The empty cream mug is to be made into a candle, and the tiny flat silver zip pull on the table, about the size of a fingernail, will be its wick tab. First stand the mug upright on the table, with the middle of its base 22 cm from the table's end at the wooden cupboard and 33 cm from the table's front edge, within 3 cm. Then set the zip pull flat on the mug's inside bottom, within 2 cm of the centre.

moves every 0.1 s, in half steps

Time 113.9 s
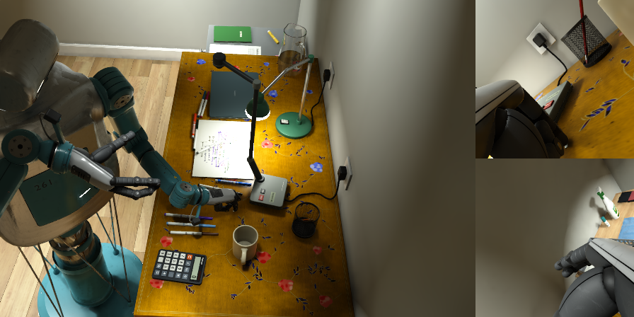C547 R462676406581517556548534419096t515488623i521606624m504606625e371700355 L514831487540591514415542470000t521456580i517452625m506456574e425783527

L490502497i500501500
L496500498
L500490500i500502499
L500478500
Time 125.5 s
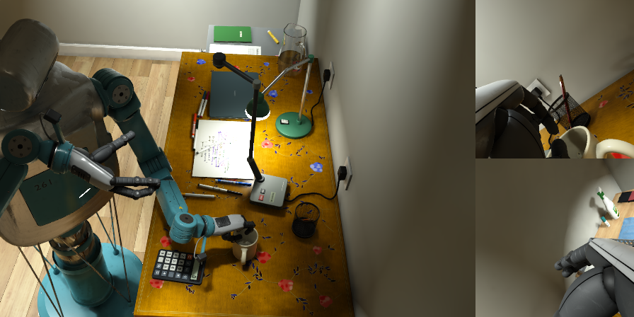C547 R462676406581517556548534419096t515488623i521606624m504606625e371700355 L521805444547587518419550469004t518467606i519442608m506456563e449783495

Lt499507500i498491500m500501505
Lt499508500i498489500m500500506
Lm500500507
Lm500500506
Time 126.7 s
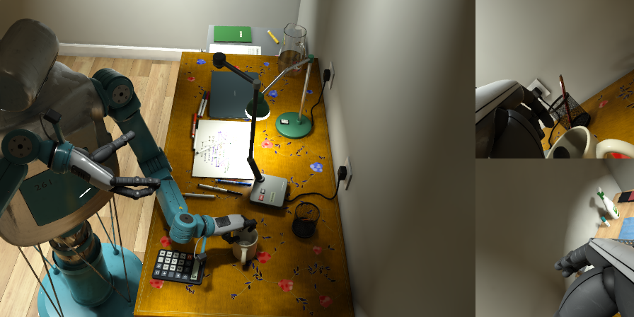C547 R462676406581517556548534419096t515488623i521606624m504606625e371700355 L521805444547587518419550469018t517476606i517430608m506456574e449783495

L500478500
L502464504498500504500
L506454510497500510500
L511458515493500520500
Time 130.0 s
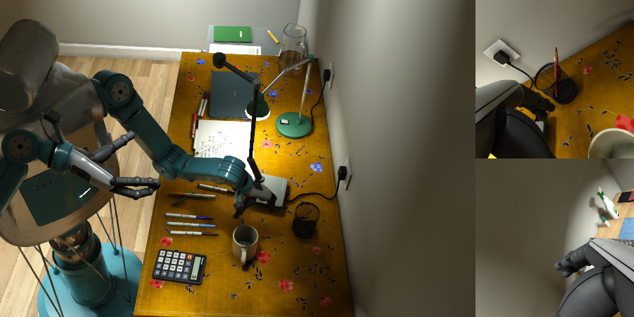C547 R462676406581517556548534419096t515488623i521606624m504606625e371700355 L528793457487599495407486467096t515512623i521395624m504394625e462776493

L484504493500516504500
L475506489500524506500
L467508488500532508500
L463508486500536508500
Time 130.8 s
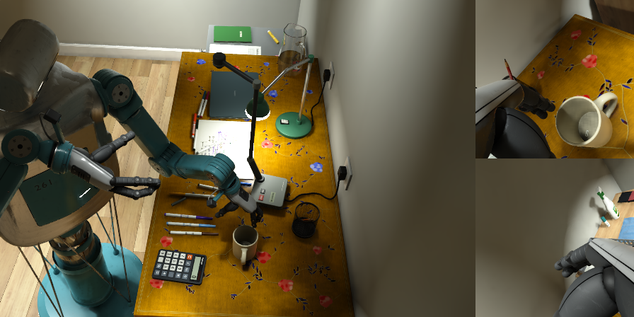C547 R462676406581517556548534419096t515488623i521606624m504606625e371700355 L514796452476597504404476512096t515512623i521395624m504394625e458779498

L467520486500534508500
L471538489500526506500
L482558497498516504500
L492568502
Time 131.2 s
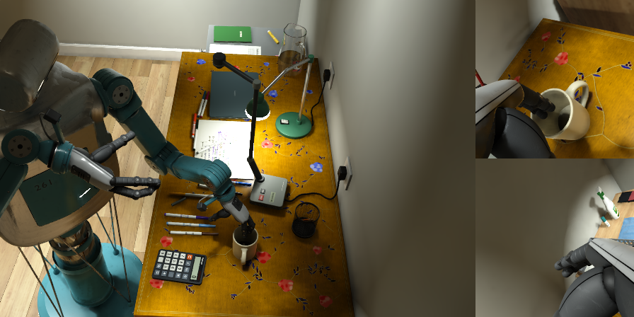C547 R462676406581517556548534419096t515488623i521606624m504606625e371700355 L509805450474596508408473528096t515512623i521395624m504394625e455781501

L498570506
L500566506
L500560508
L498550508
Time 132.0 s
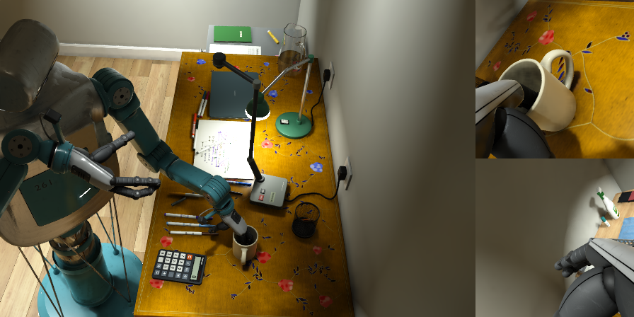C547 R462676406581517556548534419096t515488623i521606624m504606625e371700355 L509824453474596508408473528096t515512623i521395624m504394625e448783506

L500510500
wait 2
Lm500498500
hold
L498504496
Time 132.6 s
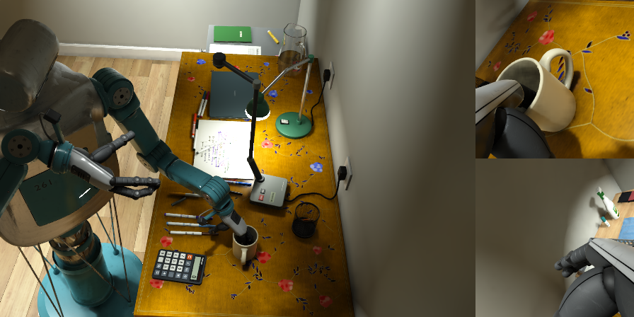C547 R462676406581517556548534419096t515488623i521606624m504606625e371700355 L509824453475596508408474528096t515512623i521395624m504395625e447784506

L498504492
L499504486
L499504484m501498500
L497504484
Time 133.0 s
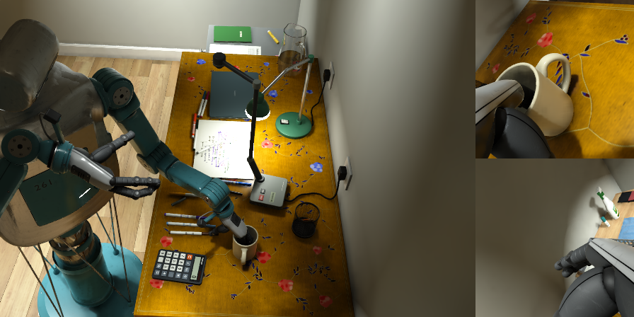C547 R462676406581517556548534419096t515488623i521606624m504606625e371700355 L509824450475597508408474528096t515512623i521395624m503394625e448784504

L497504486
L498504490m501498501
L498502494
L498496496
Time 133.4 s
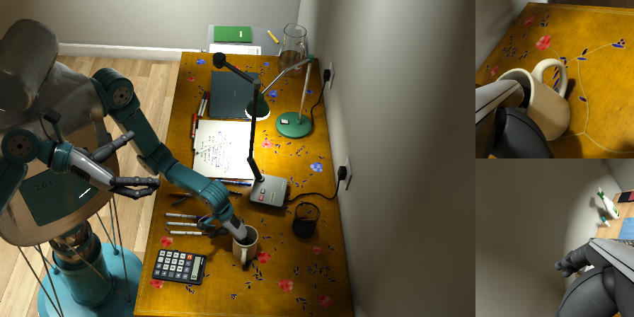C547 R462676406581517556548534419096t515488623i521606624m504606625e371700355 L509824448475597508408474528096t515512623i521395624m503394626e448783503

L498484498m502498500
L500464500m500501500
L502446504
L502432504
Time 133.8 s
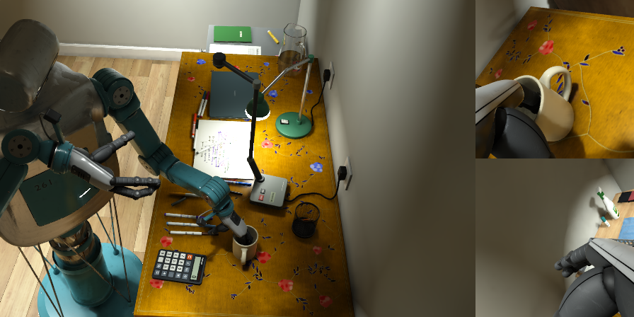C547 R462676406581517556548534419096t515488623i521606624m504606625e371700355 L508818449474596508408473528096t515512623i521395624m504393626e450783502

L502422504
L510418505
L522420507500500498500
L548434508500500494500
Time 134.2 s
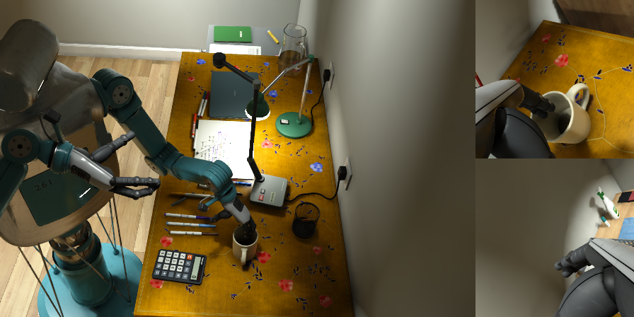C547 R462676406581517556548534419096t515488623i521606624m504606625e371700355 L510803449475596507408474528096t515512623i521395624m504393626e456780500

L575452508498500492500
L584470508498500490500
L578482506498500490500
L560490505498500492500
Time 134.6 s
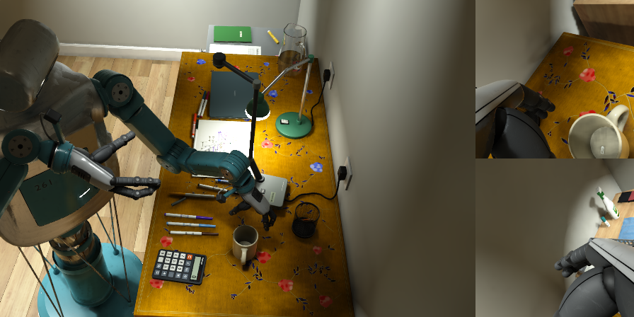C547 R462676406581517556548534419096t515488623i521606624m504606625e371700355 L527794451481598506406480528096t515512623i521395624m504393626e466775498

L540492504498500494500
L522496503
hold
hold
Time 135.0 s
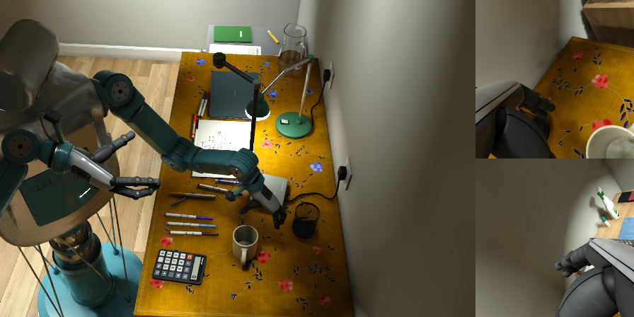C547 R462676406581517556548534419096t515488623i521606624m504606625e371700355 L533793451483598505406483529096t515512623i521395624m504393626e469773498

hold
hold
L500500500
hold
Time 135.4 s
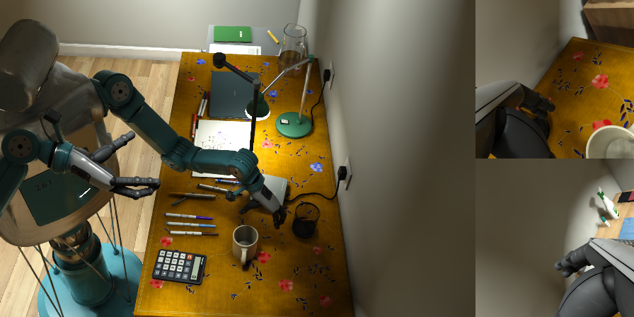C547 R462676406581517556548534419096t515488623i521606624m504606625e371700355 L533793451484599505406483529096t515512623i521395624m504393626e468773498

hold
hold
hold
hold
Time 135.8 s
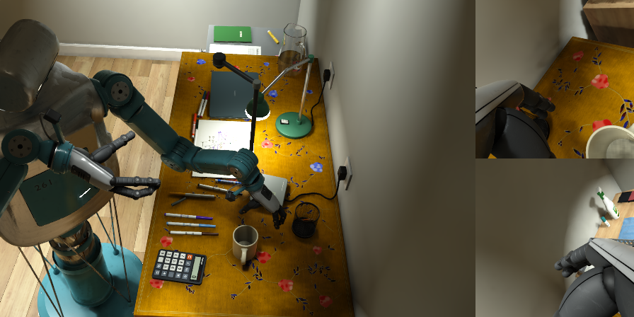C547 R462676406581517556548534419096t515488623i521606624m504606625e371700355 L533793451484599505406483529096t515512623i521395624m504393626e469773498

done
